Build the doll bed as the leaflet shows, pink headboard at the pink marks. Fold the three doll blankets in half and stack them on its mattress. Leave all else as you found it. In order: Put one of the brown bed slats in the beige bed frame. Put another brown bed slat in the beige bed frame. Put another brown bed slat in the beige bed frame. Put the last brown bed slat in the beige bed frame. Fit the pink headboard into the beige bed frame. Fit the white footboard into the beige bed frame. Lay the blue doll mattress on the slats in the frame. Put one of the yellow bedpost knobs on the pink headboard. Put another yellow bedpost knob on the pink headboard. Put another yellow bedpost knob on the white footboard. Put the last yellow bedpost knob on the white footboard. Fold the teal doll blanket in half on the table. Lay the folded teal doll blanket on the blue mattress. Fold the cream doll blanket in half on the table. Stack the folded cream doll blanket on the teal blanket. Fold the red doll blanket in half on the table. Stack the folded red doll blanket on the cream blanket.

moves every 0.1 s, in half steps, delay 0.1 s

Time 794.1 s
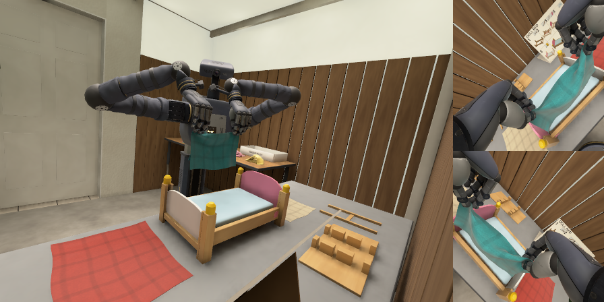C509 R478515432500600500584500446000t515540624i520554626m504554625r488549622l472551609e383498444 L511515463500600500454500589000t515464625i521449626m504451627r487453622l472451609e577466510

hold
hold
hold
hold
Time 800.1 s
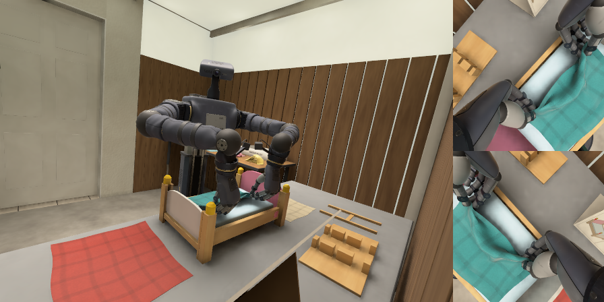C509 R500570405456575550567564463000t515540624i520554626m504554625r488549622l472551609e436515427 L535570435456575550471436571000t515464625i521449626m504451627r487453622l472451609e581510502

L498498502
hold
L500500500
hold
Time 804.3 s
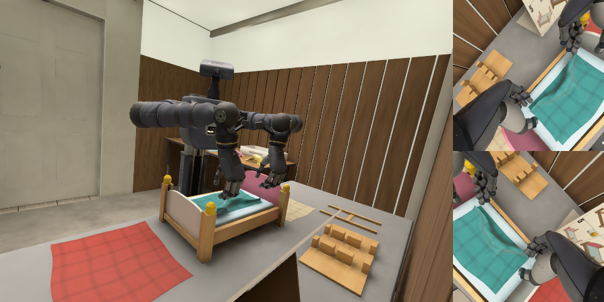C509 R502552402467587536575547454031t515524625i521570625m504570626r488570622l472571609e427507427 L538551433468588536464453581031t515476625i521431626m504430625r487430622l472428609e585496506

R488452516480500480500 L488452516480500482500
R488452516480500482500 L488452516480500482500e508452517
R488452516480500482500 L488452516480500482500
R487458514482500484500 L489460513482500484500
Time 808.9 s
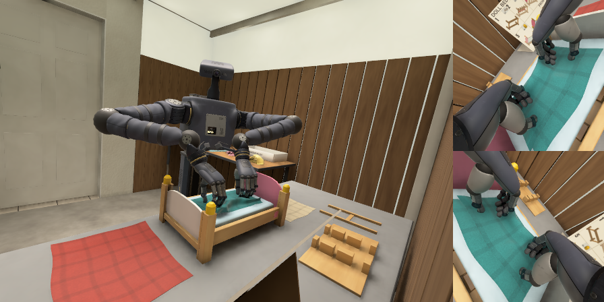C509 R495574417499600500592501460029t514525624i521570625m504569625r488570622l472571609e394518438 L522574443500600500472500596019t516467622i521434624m504433624r488435622l473433609e583500504

R493500507 L494500505t500497499i500502500r500502500l500502500
R495500507 L494500505t499513503i500494501m500497501r500495500l500495500
R495502507 L496500504
R495502507t501499501 L496500504i500495501
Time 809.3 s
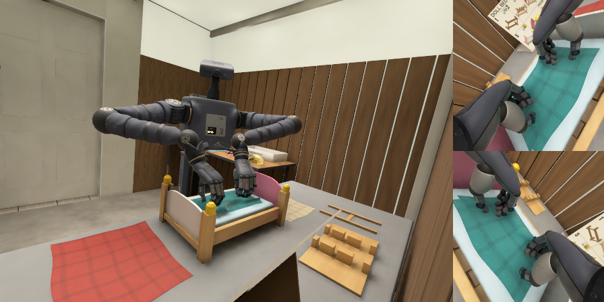C509 R494574419499600500592501460029t514525624i522569625m504569626r488570622l472571609e393518439 L521574444500600500472500596024t515471624i521433625m504432625r488432622l473430609e583500504

R495500507 L496500504t500505501m500498501
R496500504i499500500 L496500502i500498501
R498502502m500500499 Lt500503500
Lt500503500
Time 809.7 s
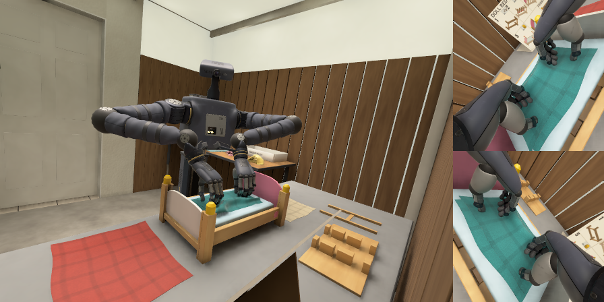C509 R493574420499600500592501460029t515525625i521569625m504569625r488570622l472571609e392518440 L521574444500600500472500596030t515475624i521430626m504431626r487430622l473428609e582500503

hold
Rt500499500
Rm500500501 Lt500499500m500500499
R496500502 L496502502i499500500
R493500507 L494502505
R493502507i501500500 L493502507i500501500
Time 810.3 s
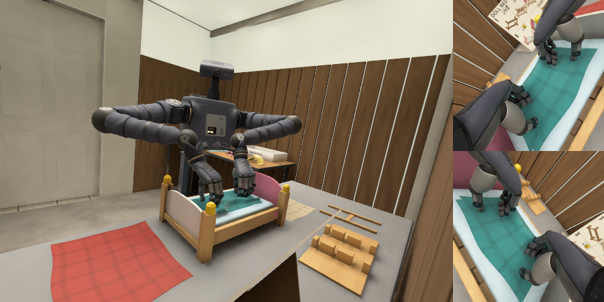C509 R493574420499600500592501460030t515525625i521569626m504569626r488570622l472571609e391518440 L520574445500600500472500596031t515476624i520430626m504431625r487430622l473428609e582500503

R495502507 L493502509m500500501
R495502509 L495502509
R493502509t501499500 L495502507
R491502509m500500499 L495502507
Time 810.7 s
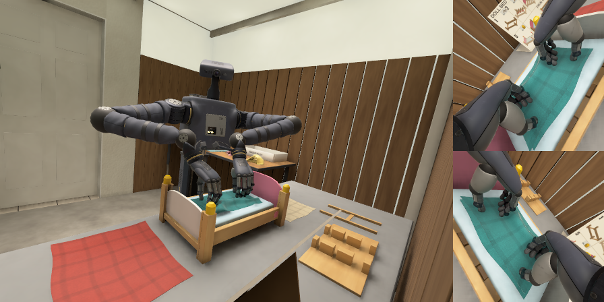C509 R491574422499600500592501460029t515525624i521569626m504569626r488570622l472571609e390517441 L519574446500600500472500596031t515475624i521430626m504430626r487430622l473428609e582501503

R493502507 L495502507t501500500i501502499
R496502504 L496502504
Rt500498500
Rm500500501 Lm500500499
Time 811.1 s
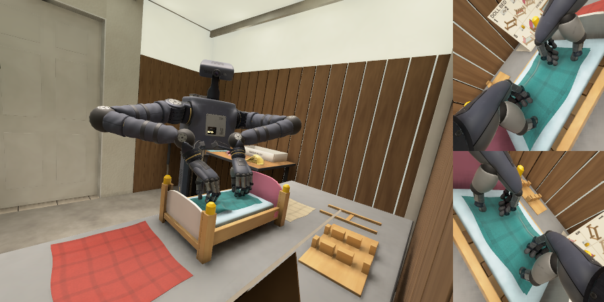C509 R490574423499600500592501460029t515525624i522570626m504569625r488570622l472571609e389517441 L518574447500600500472500596029t515475624i522432625m504430626r487430622l473428609e582501503

Rt500498500i499499500 Lt501501500i500499500
R498498500t500498500i499499499 L498498500t501501501
R498490500 L498488500
R500476500e498484498 L500476500t500502501i499500501m500500501
R504458498500502500500t500501500i500501500 L506458499500498500500t499500500
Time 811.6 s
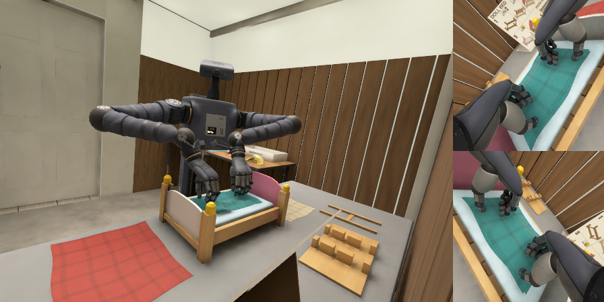C509 R490571423499600500592501460031t515523624i521569625m504569626r488570622l472571609e388516441 L518571447500600501472499596031t516476625i521431625m504430625r487430622l473428609e582499503

R505444491500504500500i500501501 L510444497500496500500e505460507
R508434483500508498500 L519434492500490500500
R511428475500512498500 L527428487500486500500
R513428472500514500500 L530426484500486500500
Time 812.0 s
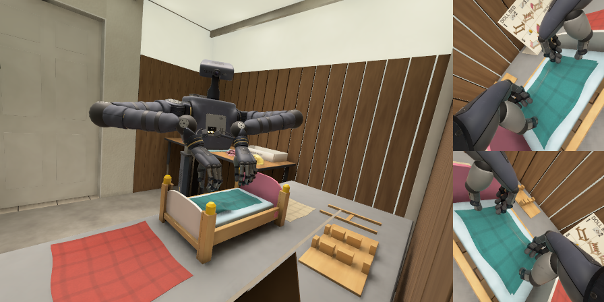C509 R492558420500600500589500455030t515524624i521570626m504569626r488570622l472571609e390512440 L522557446500600500466500594031t515476625i521431626m504430626r487430622l473428609e584491506

R515430472500514500500 L529428487500486500500e508458515
R513438474500512500500 L527438489500488500500e506464513
R510448481500510500500 L521450492500490500500e503470512
R504464485500508500500 L513466492
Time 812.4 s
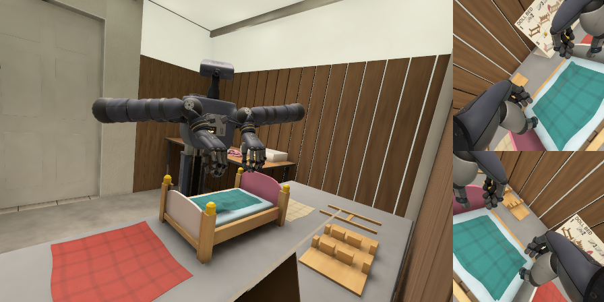C509 R494544414500600500584500446030t515524624i521570626m504569626r488570622l472571609e394508437 L528544443500600500457500590031t515476625i521431626m504430626r487430622l473428609e585483509

R503478492500504500500 L507478495500496500500
R502490496 L506488497
L502496500
hold
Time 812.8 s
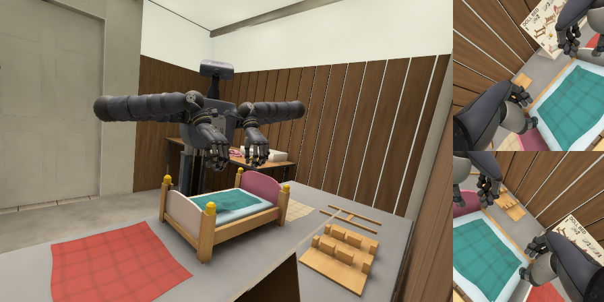C509 R495541413500600500583500445030t515524624i521570626m504569626r488570622l472571609e396507436 L529541443500600500456500590031t515476625i521431626m504430626r487430622l473428609e585482509

hold
hold
R511498507500502500500t500496501i500504500m500505500r500504500l500505500 L513500509500498500500t500503500i500497500m500497500r500497500l500497500
R524496517500504500500t500487501i500512500m500513500r500513500l500513500 L529496521t500511500i500489500m500489500r500489500l500491500
R542494531t500480500i500520500m500518500r500515501l501516500 L544494535500498500500t500519500i500481500m500482500r500482500l500484500
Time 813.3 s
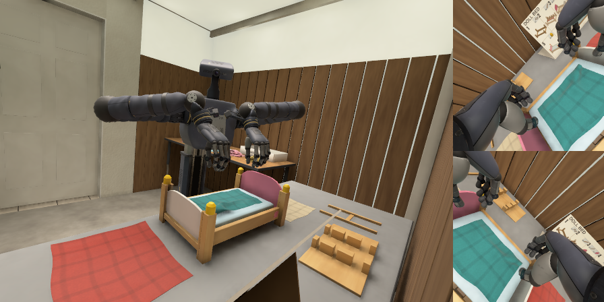C509 R497541415500600500583500444040t515520625i521574626m504575626r487575622l472577609e398507435 L531540445500600500455500589038t515479625i521427626m504426626r487426622l473424609e588482512

R553492544500502500500t500475500i500524500m500521500r500521500l501518497 L558492546500498500500t500524500i500476500m500476500r500477500l500481498
R565492555500502500500t500475498i500524498m500525499r500526500l500518494 L569492557500496500500t500526498i500475498m500475499r500477500l500481495e552494570
R571492560r500520499 L574492564i500483498m500482499r500484499l500487495e556496584
R572494564500502500500r500510499 L574496570500496500500r500491499l500491495e555502592
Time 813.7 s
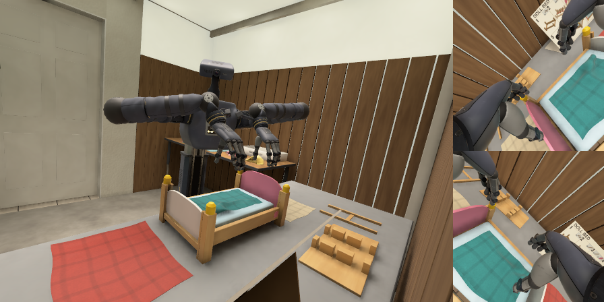C509 R510539426500600500582500443096t515490624i521604624m504603625r487605622l472600604e411507430 L545539456500600500453500588096t515509624i521396625m504397625r487398622l472401605e599481527

R570498568500504500500m500503500l500504498 L573498572r500495500l499495497
R568500571e589494486 L571500572502498500500r500497500
R567500571l500502499e592492492 L571500572502496500500
R568502571e594494497 L571502574l500499500
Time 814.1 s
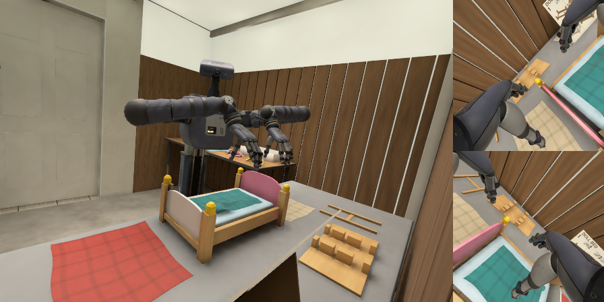C509 R525539441500600500581500441096t515488623i521605624m504607625r487606622l472604602e431506427 L561539472500600500451500587096t515512623i521394624m504394625r487393622l472396602e609484549

R568502571e599494505 L569502575
R569502573e600494511 L567502575
R569502573e599496517 L567502573500498500500
R569506573e597498523 L567506573
